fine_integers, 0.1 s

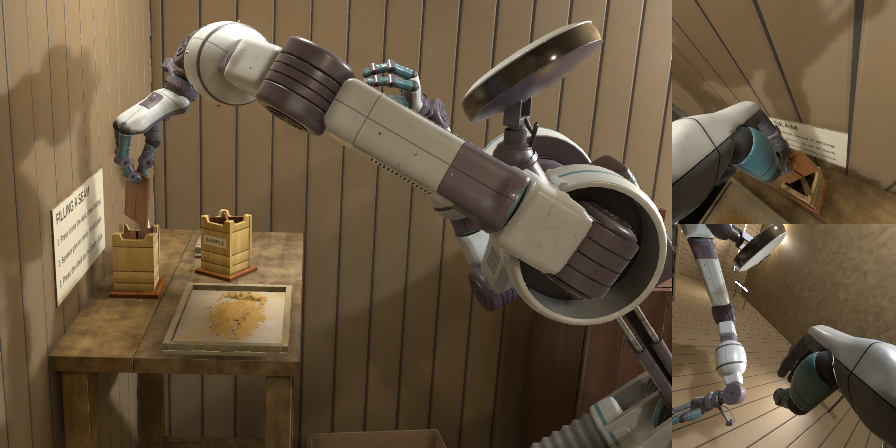R 425 -442 1249, 91 40 13, -38 63 68, 21, tips 22 37 153, 30 78 155, 6 79 155. L 867 -164 1095, 13 -12 -98, -65 -76 1, 0, tips 21 -47 153, 30 -64 154, 7 -66 154. Base. Camera 446 1395 1444, 2 -96 -27, -100 -3 4
42508,-44233,124881,2528,14877,9512,2055,2161,3738,15279,2970,7810,15466,567,7854,15473,86658,-16442,109492,28733,-10613,2464,0,2136,-4703,15318,2997,-6421,15446,686,-6618,15430,0,0,0

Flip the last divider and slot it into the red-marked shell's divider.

42512,-44200,124874,2526,14877,9510,2071,2162,3751,15279,2967,7802,15467,565,7845,15476,86696,-16312,109643,28816,-10515,2578,0,2730,-8199,13720,2897,-4172,14343,698,-5525,14893,2,-2,-3
